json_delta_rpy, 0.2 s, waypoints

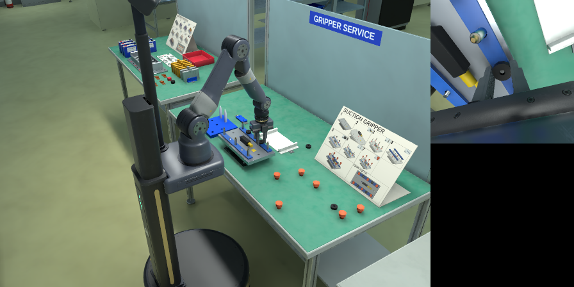R 448 48 87, 0 0 -100, 98 -18 0, 27. Base. Camera -480 -1325 1140, 37 76 -54, 88 -47 -5

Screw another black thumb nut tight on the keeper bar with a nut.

{"arm": {"position": {"x": 0.8, "y": -1.1, "z": 0.6}, "rotation": {"roll": 0.0, "pitch": 0.1, "yaw": -21.9}, "grip": 0.00}, "base": {"forward": -0.2, "left": -0.2, "turn_left": 0.0}}
